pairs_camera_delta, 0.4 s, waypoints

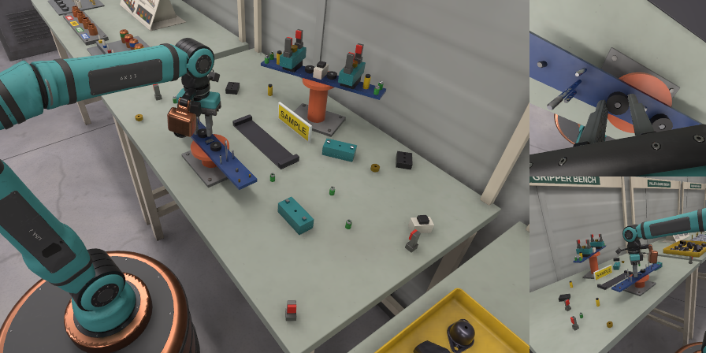R -180 -133 1164, 0 74 67, 97 16 -17, 31. Base. Camera 787, 0 -74 -67

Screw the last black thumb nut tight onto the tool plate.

position x=+0 y=+0 z=+0 rotation rx=+0.0 ry=+0.4 rz=+0.5 grip=+10 | base forward=+0 left=+0 turn_left=+0.0
